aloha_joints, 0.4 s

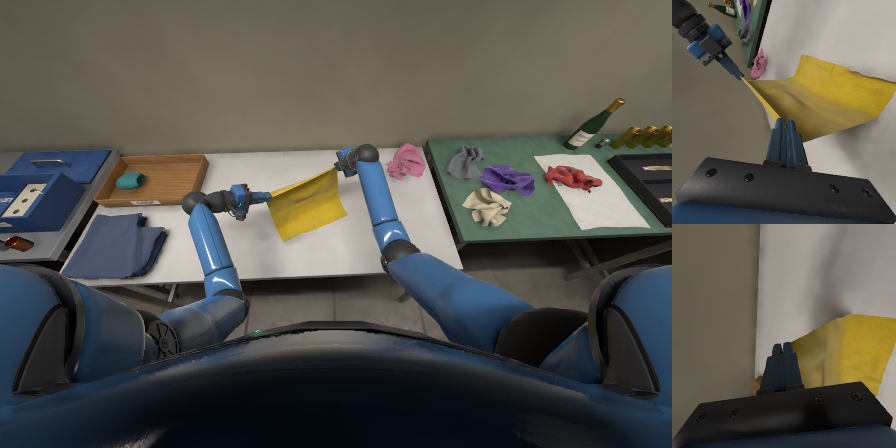R joints -13 33 73 14 -65 -109, 736 -10 214, 58 36 -74, -63 -39 -68, 2. L joints 26 14 92 59 -90 18, 584 249 211, 50 -71 -50, -29 41 -87, 2. Torso joints 752. Base. Head 0 60. Camera 97 0 861, 50 0 -87, 0 -100 0
[0.453, 0.240, 1.604, 1.027, -1.576, 0.314, 0.02, -0.234, 0.568, 1.272, 0.239, -1.133, -1.911, 0.02, 0.752, 0.000, 0.000, 0.000, 0.001, 1.048]

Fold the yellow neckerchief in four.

[0.448, 0.322, 1.397, 0.982, -1.504, 0.220, 0.00, -0.250, 0.665, 0.981, 0.257, -0.932, -1.952, 0.04, 0.752, 0.000, 0.000, 0.000, 0.000, 1.048]
